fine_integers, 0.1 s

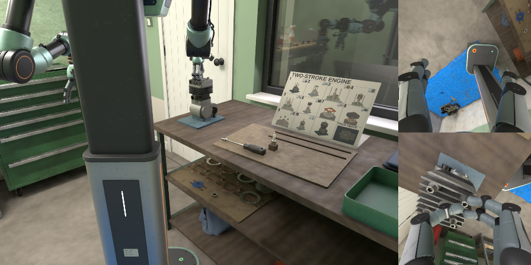R 599 -217 238, 1 0 -100, -95 30 -1, 1, tips 0 -10 129, 12 11 131, -12 4 128. L 277 253 239, 0 0 -100, 0 -100 0, 126, tips 0 75 145, 12 -74 147, -12 -74 147. Base. Camera -784 -250 540, 92 3 -40, 2 -100 -2
59894,-21717,23828,-18539,25309,-83,82,0,-1034,12926,1151,1132,13102,-1152,385,12818,27746,25329,23859,31376,-23,-36,12610,0,7510,14547,1151,-7406,14655,-1152,-7406,14655,0,0,0

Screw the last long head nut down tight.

60050,-21896,23792,-12201,28879,-49,0,0,-139,12372,1151,43,12557,-1152,69,12664,27732,25314,23882,31364,-34,-34,12610,0,7510,14546,1151,-7409,14653,-1152,-7409,14653,2,0,0
